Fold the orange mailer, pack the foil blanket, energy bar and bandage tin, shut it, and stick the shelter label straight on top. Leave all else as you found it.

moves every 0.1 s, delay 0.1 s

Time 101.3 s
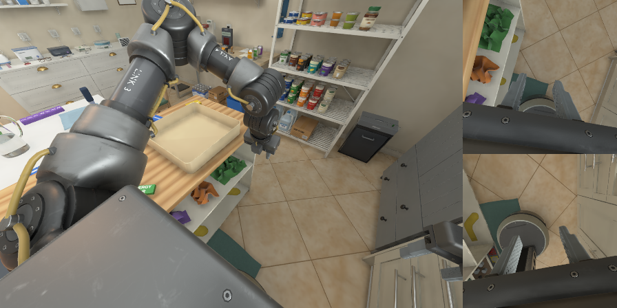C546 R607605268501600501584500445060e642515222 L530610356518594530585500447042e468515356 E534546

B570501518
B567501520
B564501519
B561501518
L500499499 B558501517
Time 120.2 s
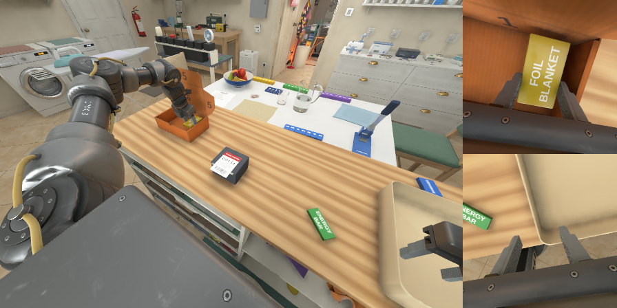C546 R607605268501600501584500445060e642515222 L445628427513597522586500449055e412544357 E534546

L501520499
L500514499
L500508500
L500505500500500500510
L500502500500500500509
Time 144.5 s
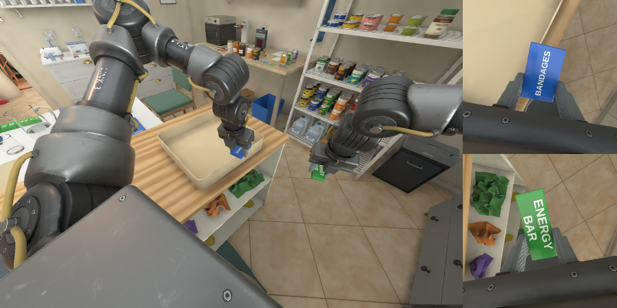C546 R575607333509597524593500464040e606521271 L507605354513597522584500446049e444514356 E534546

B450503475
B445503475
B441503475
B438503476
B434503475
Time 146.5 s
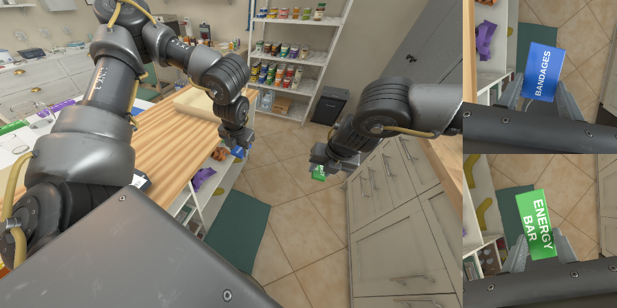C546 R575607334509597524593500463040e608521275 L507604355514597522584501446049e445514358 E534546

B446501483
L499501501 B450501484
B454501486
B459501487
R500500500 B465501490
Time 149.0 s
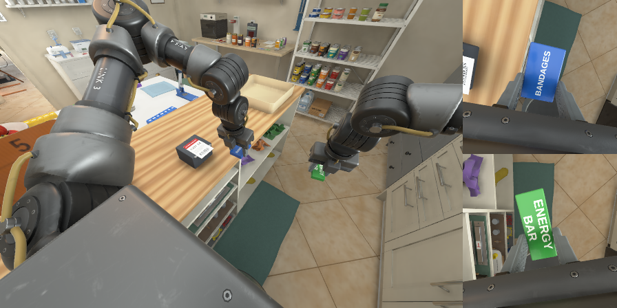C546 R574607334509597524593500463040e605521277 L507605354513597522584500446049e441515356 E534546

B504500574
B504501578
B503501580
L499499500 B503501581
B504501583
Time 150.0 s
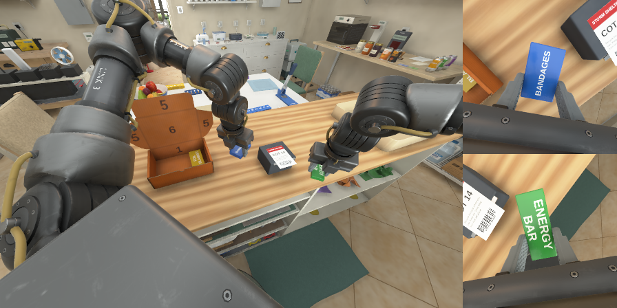C546 R574607334509597524593500463040e607521274 L507605355514597522584500446049e444515357 E534546

B504501585
B504501584
B504501581
B503501579
B503501576
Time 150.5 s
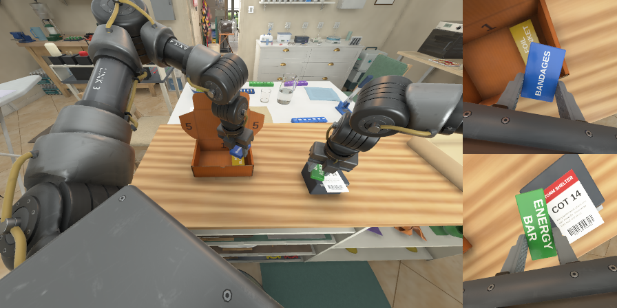C546 R574607334509597524593500463040e605521278 L507605355514597522584500446049e441515356 E534546

B503501574
B503501571
B503501567
B503501563
B503501559
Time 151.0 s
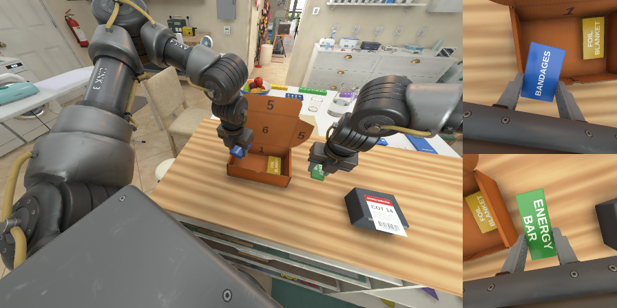C546 R574607334509597524593500463040e606521277 L507605355514597522584500446049e441515356 E534546

R501499499 B502501553
B502501548
R501500498 L501500499 B502501544
B501501539
B501501533
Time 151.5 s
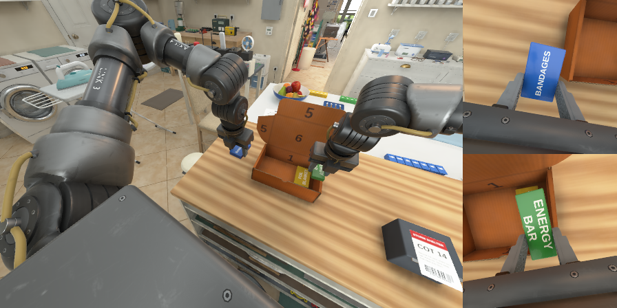C546 R574607334509597524593500464040e606521276 L507605355514597522584500446049e443515357 E534546

L501499499 B501501528
B501501522
B500501515
R502499499 B500501509
hold
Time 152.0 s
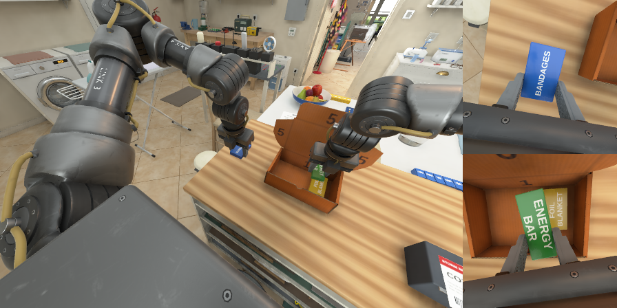C546 R575607334509597524593500463040e607521274 L507605354514597522584500446049e445515358 E534546

hold
L501500500
hold
hold
R499500502500501500500 B500500500
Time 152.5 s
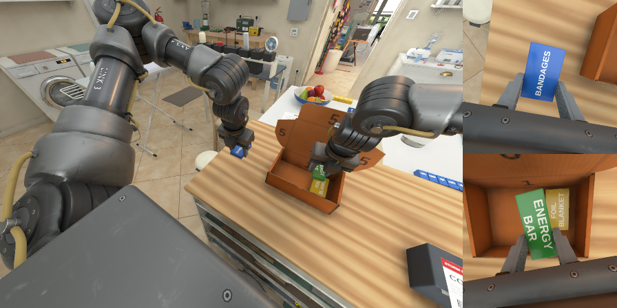C546 R575607334509597524593500463040e607521274 L507605355514597522584500446049e445515358 E534546

R496505511500508500500
R493512520500514500500e475507518
R492524522500514499500e473515521
R493535517500511499500e480524519
R497541509e490529514
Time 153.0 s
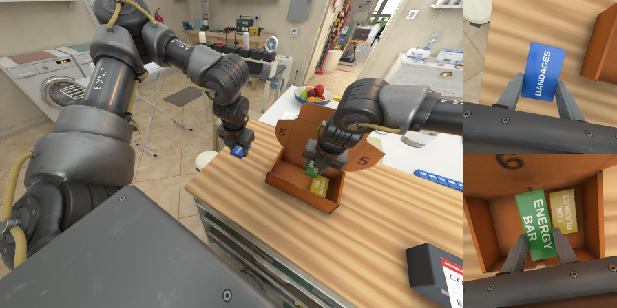C546 R572616341514597521585500447040e598527282 L507605354514597522584500446049e445515357 E534546

R500541502501502500500e498529509
R501536499e501523505
R500529499e499520505
R499521500
R499514500
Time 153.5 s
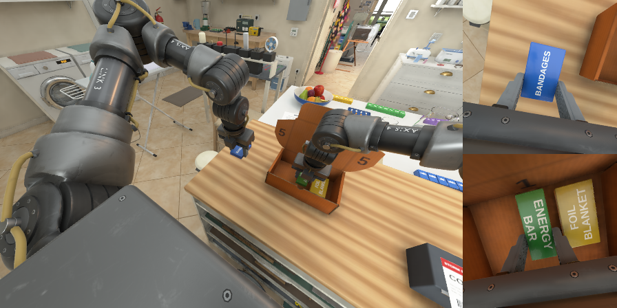C546 R572632342514597522584500446040e597539285 L507605355514597522584500446049e445515358 E534546

R500508500
R500505499500500500510
R500502499500500500508
hold
hold
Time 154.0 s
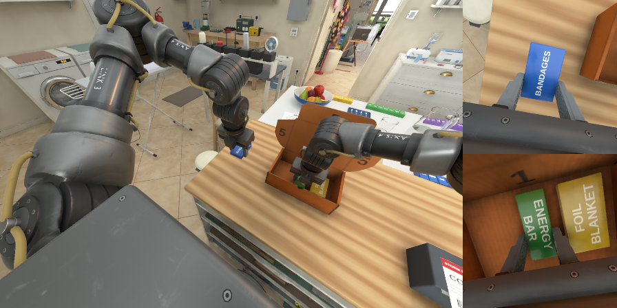C546 R572635342514597522584500446050e597541286 L507605355514597522584500446049e445515358 E534546

hold
hold
hold
hold
hold
hold
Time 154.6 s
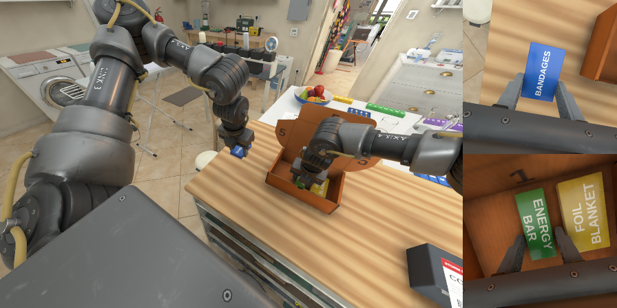C546 R572635342514597522584500446048e597541285 L507605355514597522584500446049e445515358 E534546

R500486500
R500473500
R500465500
R500466499 L501499499
R503466498500499500500 L510500499
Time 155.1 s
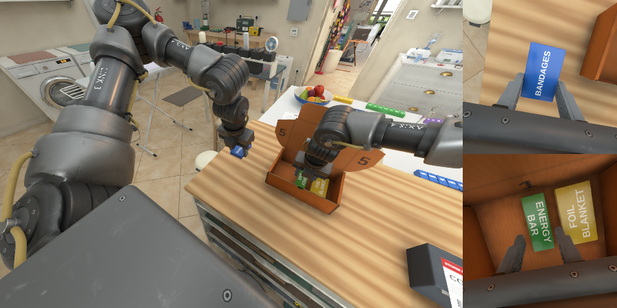C546 R572623342514597522584500446048e598533284 L507605355514597522584500446049e445515358 E534546

R505467496499498500500 L520502498
R507468495499497500500 L525503497
R508469494499497500500 L526503497
R512474489499495500500 L526502498
R517479484498492499500 L525502498
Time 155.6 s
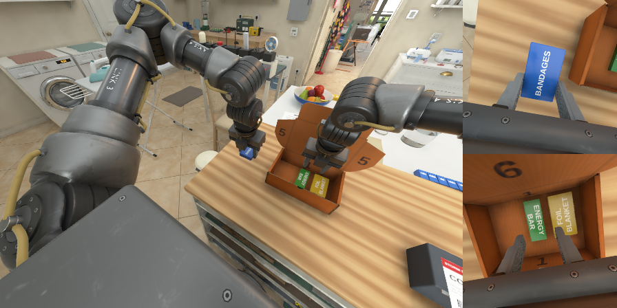C546 R575608339513597522587499450048e601522278 L519606354513597522584501446049e457515358 E534546

R522482481497491499500e519481480 L525502497
R523483480497491499500 L526502497
R523484480498490500500 L526502498
R523487479498489499500 L525502498
R524488479497490499500 L525502498
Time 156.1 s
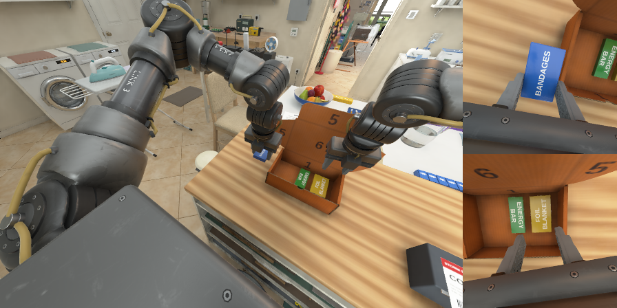C546 R587599329511597520594496466048e612514267 L531607353513597522584501446049e470516356 E534546

R524489479497490499500 L525502497e524500493
R525488479497490499500 L525503497e523500493
R525488479497490499500 L525502497
R524488479497490499500 L525502497
R522489480497490500500 L527502498
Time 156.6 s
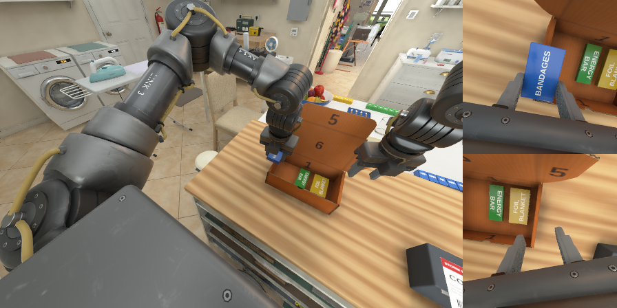C546 R599594319510598517598493484048e621510256 L544609352513597522584501446049e482517353 E534546

R515493487498493500500 L535504497
L541504496
R501500499 L530503497
L513501500
L501500501500500499500
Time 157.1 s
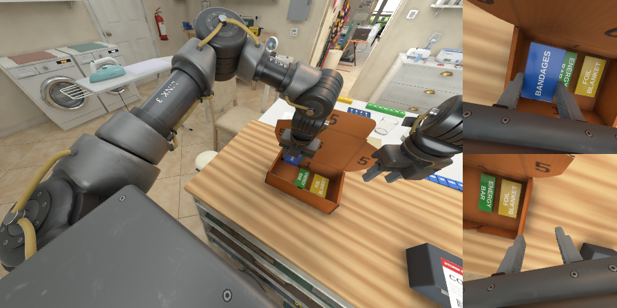C546 R603592316508598516599493490048e624509252 L558610351513597522584501446049e494520348 E534546

L498499500
hold
hold
hold
L500501500
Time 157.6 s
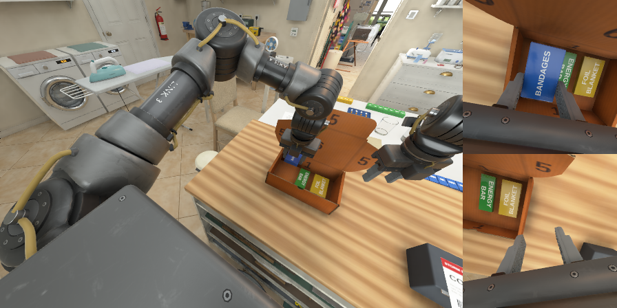C546 R603592316509598516599493490048e624509252 L558610351514597522584500446049e493520348 E534546

hold
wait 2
R500500500
hold
L500508500
L500522500
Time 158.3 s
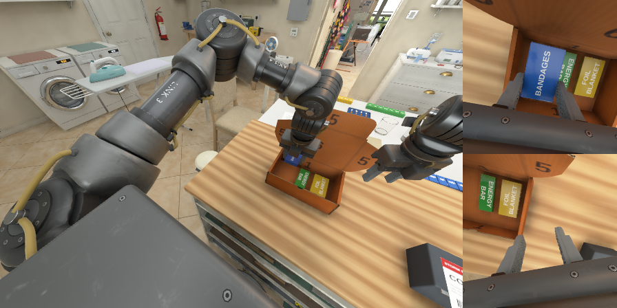C546 R603592316509598516599493490048e624509252 L558610351514597522584500446049e494521349 E534546

L500535500
L500541500e508525504
L500539499
L499533499
L499525500
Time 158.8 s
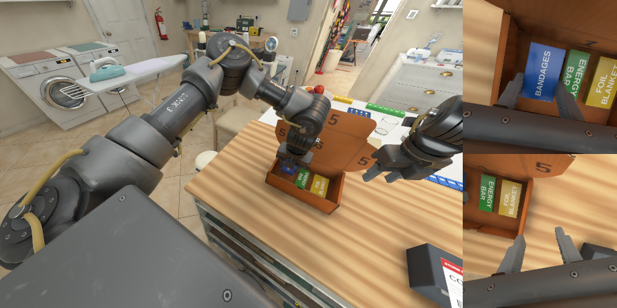C546 R603592316509598516599493490048e624509252 L558630350514597522584500446049e498533350 E534546

L500518500
L500511500
L500507500
L500503500500500500510
L500502500500500500509
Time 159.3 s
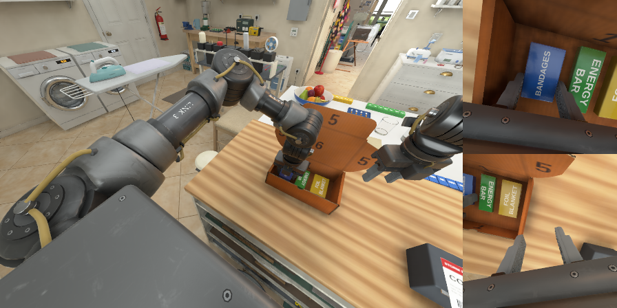C546 R603592316509598516599493490048e624509252 L558635351514597522584500446049e498538351 E534546

L500501500
hold
hold
hold
hold
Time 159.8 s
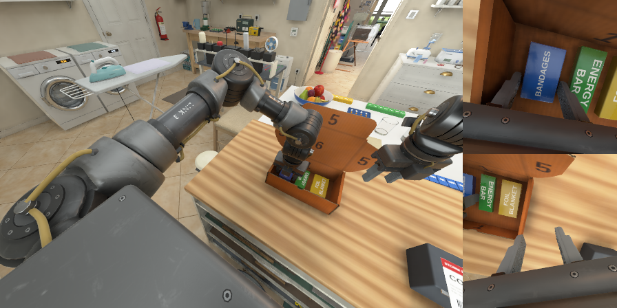C546 R603592316509598516599493490048e624509252 L558635351514597522584500446058e498538351 E534546

hold
E498500
E482500
E454500
E419500
E390500
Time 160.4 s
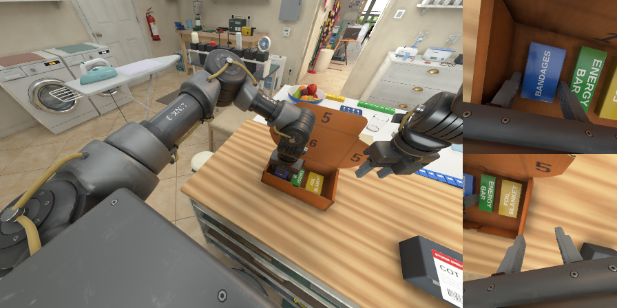C546 R594592326507598517600493500048e621509265 L546635356511597523590500455058e486538350 E528546

E374500
E374500
E390500
E421500
hold
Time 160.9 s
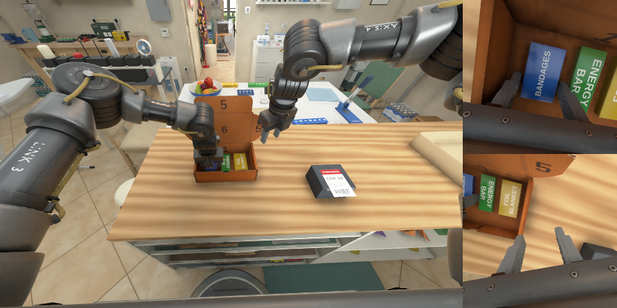C546 R516592363495598518578493562048e575509331 L459635357495597525598500520058e416538315 E490546

hold
hold
hold
hold
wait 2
R500494504499485497500 L500474500
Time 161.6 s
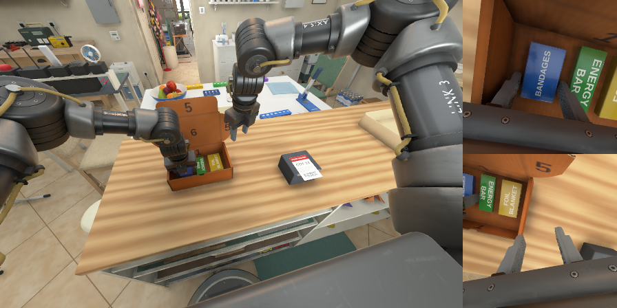C546 R507592363494598517574493567048e568509336 L451635354493597525596500527058e410538309 E486546

R499488508497471493500 L500448500500501500500
R499483510497462491500e483484492 L499432499500504501500e496451485
R499483509497462491500e479483490 L496435497498509501497e496453483
R500484510496461491500 L492443497495521503500
R499485512496462491500 L487453496493532505500
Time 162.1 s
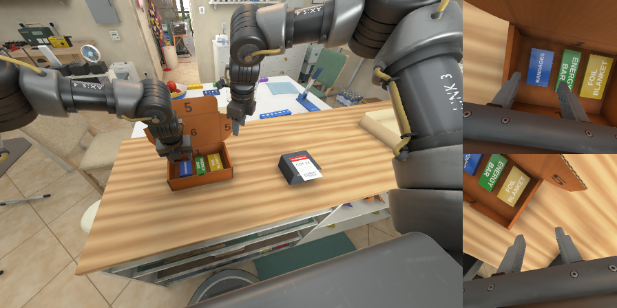C546 R506585368500600510523491597048e560503333 L449607353495597523599502513055e408517303 E486546

R496486517496462491500 L484464496492539506500
R493488524497464492500 L482470495491541507497
R486494536498475494500 L480473495491542507500
R480501543499488497500 L478474496492542506497
R484504533 L474475498492542506500e504476486
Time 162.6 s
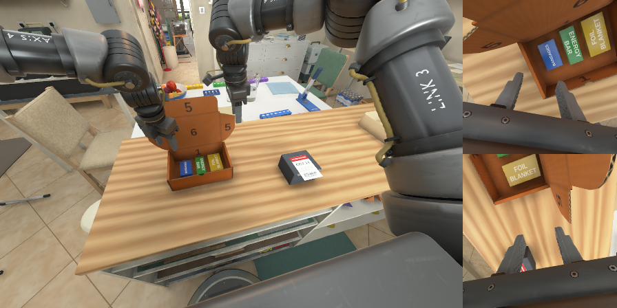C546 R503580380507600506475495597048e537504330 L441592351496599513587510451049e406505295 E486546

L470477499491542507497
R500500502 L469476503491542507500
L471477510492539506500e515492500
L478488531495528504500e528508515
L485500548497514502500e542523527
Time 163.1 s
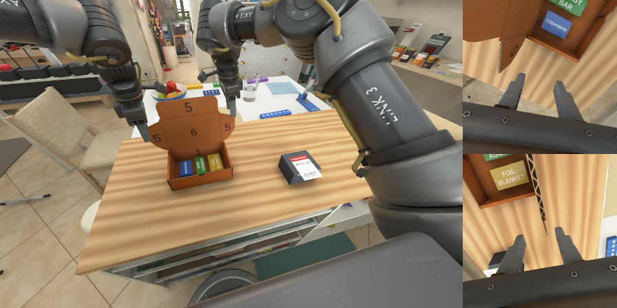C546 R499581386507600507474495596048e532507330 L426580353492600503534505406046e413499294 E486546

L494505540499505502500e536522522
hold
L501500502
L499499497501500500500
hold
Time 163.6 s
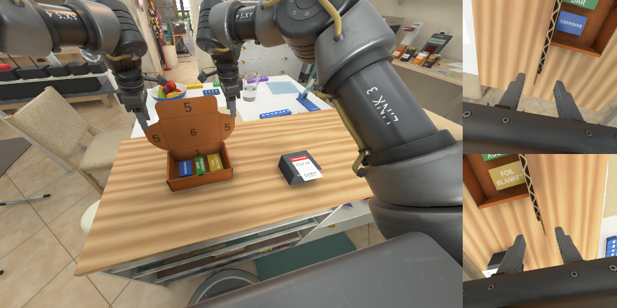C546 R499581386507600507474496596048e532507329 L424581365490599502527504404046e422504300 E486546

hold
hold
hold
R501500500 L501500500
hold
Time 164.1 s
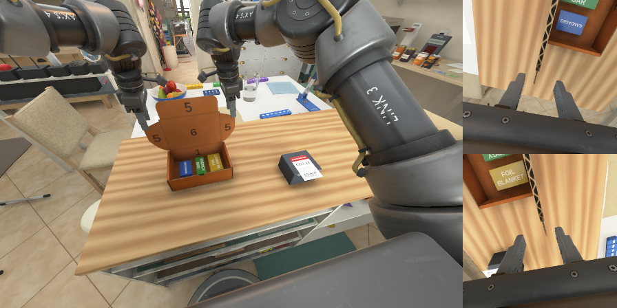C546 R500581386507600507474496596048e533507329 L424581365490600502527505404046e422504300 E486546

hold
R500509500500500500495 L500508500500499500496
R501517499501500501485 L499516499500499500486
R502519500 L498518498
R501514501500500500467 L499515499500500500474
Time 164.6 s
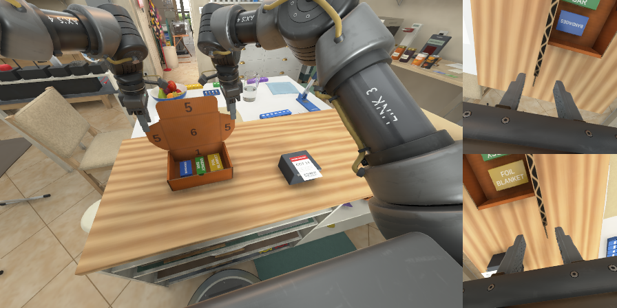C546 R500586386507600507474495596033e536508332 L424586365490600502527505404032e420506300 E486546

R501509501 L499509500
R500505499 L499505500
R500502499
hold
hold
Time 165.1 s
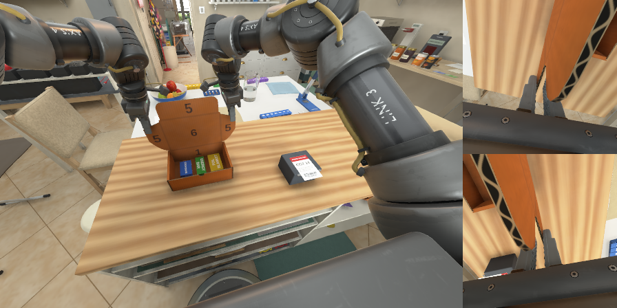C546 R500589386507599507474495596012e536510332 L424589365490600502528505404012e419508301 E486546

R500500500500500500488 L500500500500500500488
hold
hold
hold
hold
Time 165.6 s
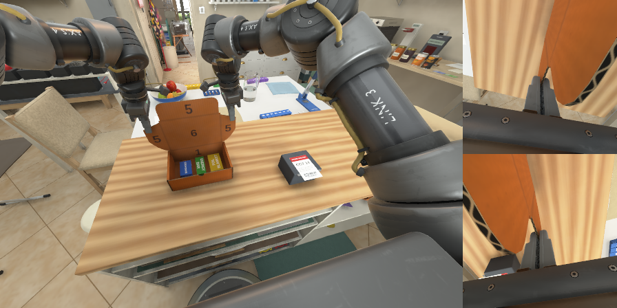C546 R500589386507600507474495596002e536510332 L424589365490600502527505404002e419508301 E486546

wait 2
L500500499
R499500499 L499500499
R499499498 Le495502500
L499500499
hold
R500500500
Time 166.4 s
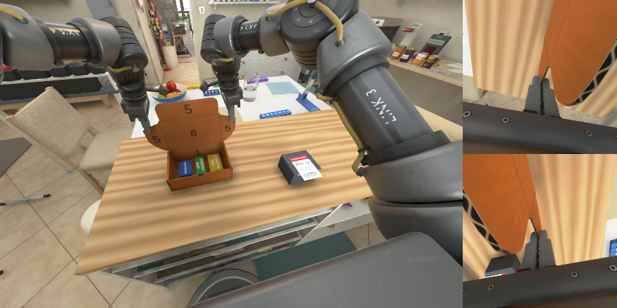C546 R500589386507599507474495596002e536510332 L423589365491600502528505404002e418508301 E486546

hold
R501500498500506501500 L501500497501494500500
R501500493500517501500 L503500493501483499500
R501500489500526502500 L505500490501474499500
R501500487500530502500 L506500489501471498500
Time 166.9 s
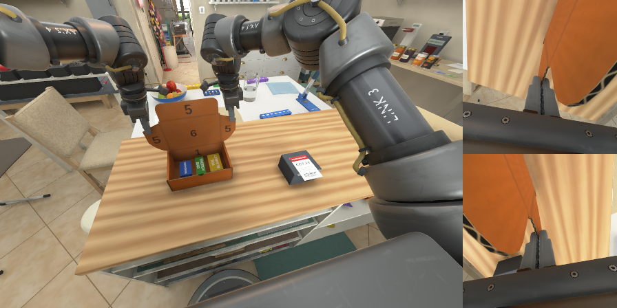C546 R500589384507600506493495600002e538510333 L424589363491600501546505411002e417508301 E486546

R499500487500530502500e508499502 L507501489501471498500
R498500487500530502500e508496499 L508501490501470498500
R497500487501529502500 L509501490502470498500e493498497
R496501486501530503500e509497501 L511501490502470498500
R495501487501530503500e509498501 L511501491502471498500e494497496
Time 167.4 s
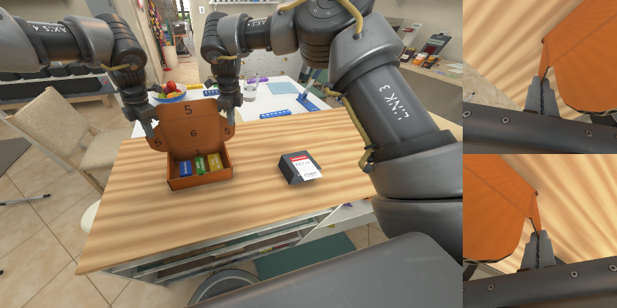C546 R499590377506600504543494590002e542509334 L428590358493600500584506446002e412508299 E486546

R494501488501529503500e508499501 L512502493503471498500e493499497
R493501489502529504500e508498501 L512502494503471498500
R492501488502529504500e509498501 L513502494504471497500e493500498
R491502489502529504500e509501503 L513502494504471497500e492499496
R491502489503529505500e511503504 L513503494505472497500e490500497
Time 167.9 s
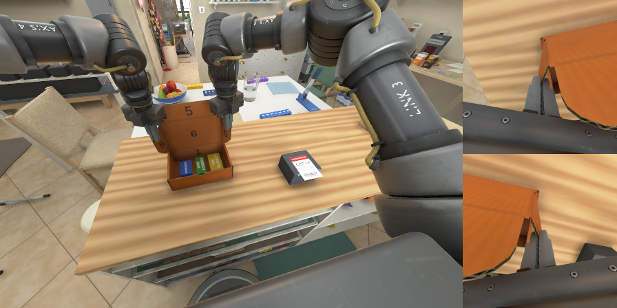C546 R496590371502600505582496557002e546508334 L434590354496600503600504493002e409508298 E486546

R491504488505528506500e514499502 L514504494508472497500
R492505487508527508500e517497501 L514506493511473497500
R495508485512521508500 L512509490514480499500
R500512483517511508500 L508513485518489502500
R503516483520503507500 L506516483521497504500
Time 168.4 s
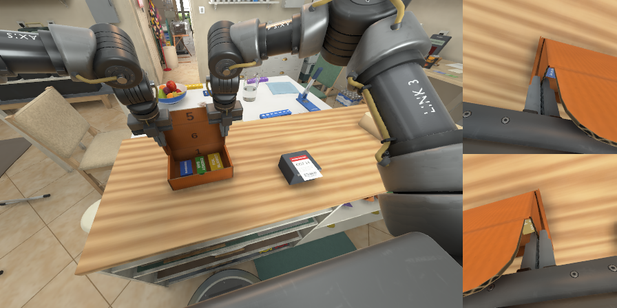C546 R493595364492596527597502522002e555508336 L440595349492596527595499531002e401509296 E486546

R504518483521501506500 L505519483522499505500
R504519485521500505500 L504520484521500506500
R504520486522499505500 L503522486521501506500
R504521488522498504500 L502523488521502507500e533505516
R504523490523497503500e445506493 L501524489521503508500e557501520
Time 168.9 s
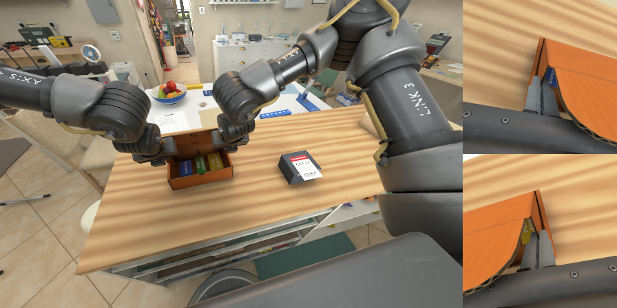C546 R495604357484580558597502524002e550512337 L442604343484580558596497529002e405512299 E486546

R503517493518497502512e444501488 L500519492516503507500e560499517
L500510496508502504500e538501509
R500501499502500500500 Le511501502
hold
hold
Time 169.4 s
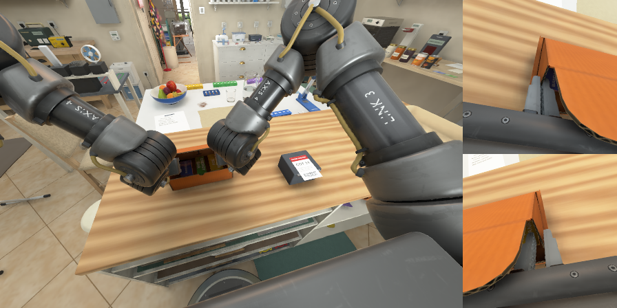C546 R496609355481569569596500526014e535513334 L442609341481570569596500526002e421512304 E486546

hold
R501495495500501501500
R502489490500502502504
R506483487500502502500e494476485
R511481488498501502509e504468482
R515486490490500508500e547474497
